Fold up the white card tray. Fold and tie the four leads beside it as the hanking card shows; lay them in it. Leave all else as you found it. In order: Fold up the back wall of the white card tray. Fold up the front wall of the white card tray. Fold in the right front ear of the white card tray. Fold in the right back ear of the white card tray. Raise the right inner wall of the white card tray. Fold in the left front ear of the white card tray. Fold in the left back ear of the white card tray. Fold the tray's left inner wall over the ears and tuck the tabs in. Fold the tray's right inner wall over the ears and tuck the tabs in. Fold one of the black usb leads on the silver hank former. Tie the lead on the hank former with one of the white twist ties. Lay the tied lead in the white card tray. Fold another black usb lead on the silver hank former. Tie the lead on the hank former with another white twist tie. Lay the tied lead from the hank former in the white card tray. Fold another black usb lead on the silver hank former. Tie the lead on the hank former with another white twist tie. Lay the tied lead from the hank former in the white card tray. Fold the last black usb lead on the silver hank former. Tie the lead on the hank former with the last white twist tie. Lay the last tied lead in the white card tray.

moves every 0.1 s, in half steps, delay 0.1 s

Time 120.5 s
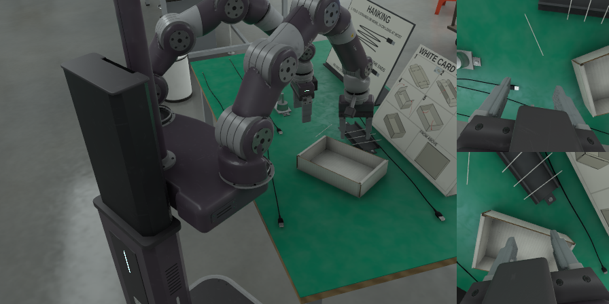C534 R581685546510599507599491490067e540580508 L546686582504599510505510401077e492585558

R464494657507424486507 L476488643513574497500
R464496659507424486500 L478488644513574497497
R465494648508430488500 L479490633513570497500
R477494594506454492500 L484492584510546498500
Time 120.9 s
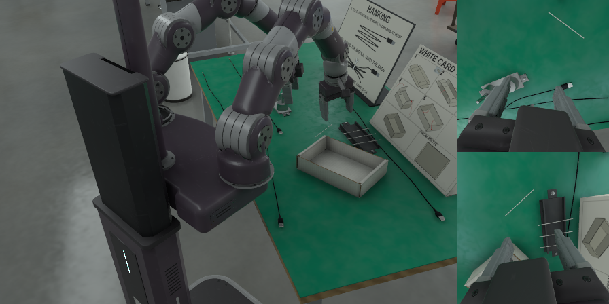C534 R573684578513598517589481542075e535589521 L541684611513598512454517413074e487588572

R489496535 L493494532
hold
hold
hold
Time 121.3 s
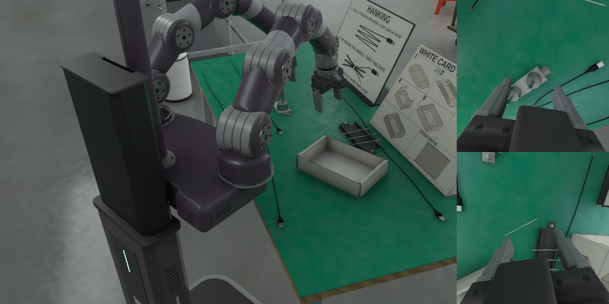C534 R571683586512597521582478553075e535591523 L540683619515598513442520421074e486588574

hold
hold
hold
hold
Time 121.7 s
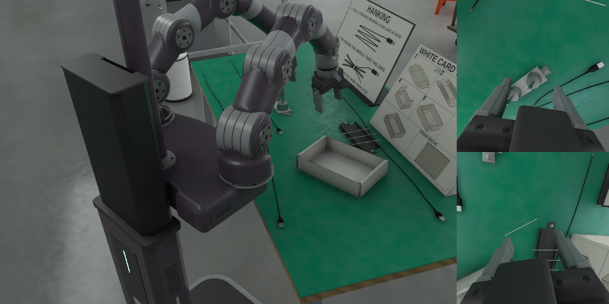C534 R571683586512597521582478553075e535591523 L540683619515598513443520421074e486588574

hold
hold
R497498496 L497498496
hold
hold
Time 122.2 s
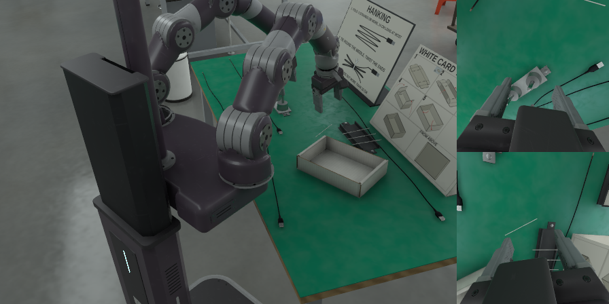C534 R571683586512597521582478553075e535590523 L540683619515598514443520421074e486588574

hold
hold
B499505497
B499512492
B498522486
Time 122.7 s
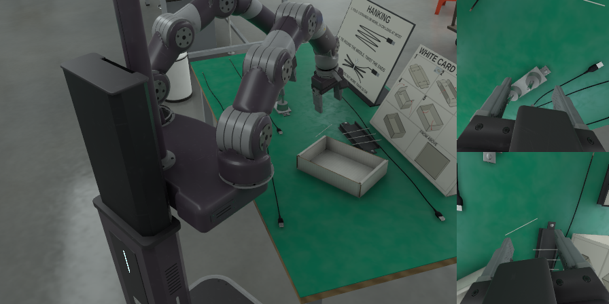C534 R571683586512597521583478552075e533590524 L540683619515598514442520421074e485588575

B497531480
B496540475
B496547470
B495554466
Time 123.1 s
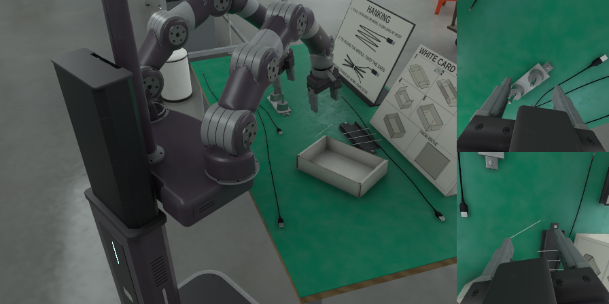C534 R566683588514597520585478547075e524590529 L537683623516598513437520425074e479588583

B495560462
B495565459
B495568456
B495571454
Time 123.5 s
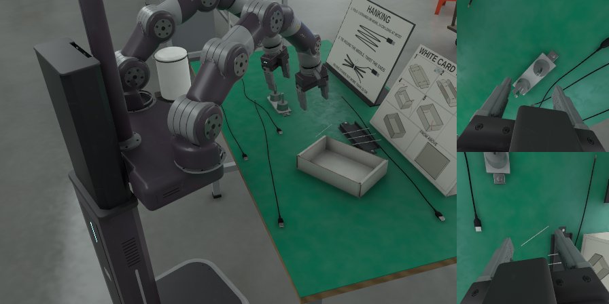C534 R558683592516597518590478537075e509590538 L533683630517598511429520432074e471588598

B495572454
L498498499 B494572454
B494571455
B495569456
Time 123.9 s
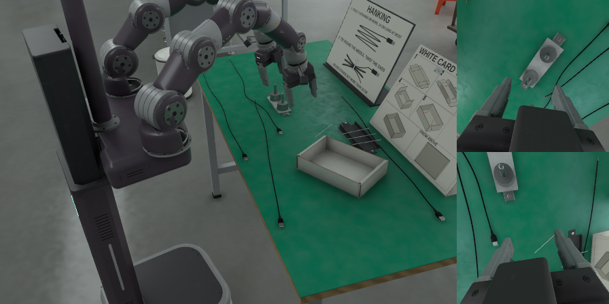C534 R549683599518597516594478525075e493590552 L530683639518598508421520442074e463588616

B495565458
B495560461
B495554465
B496548470
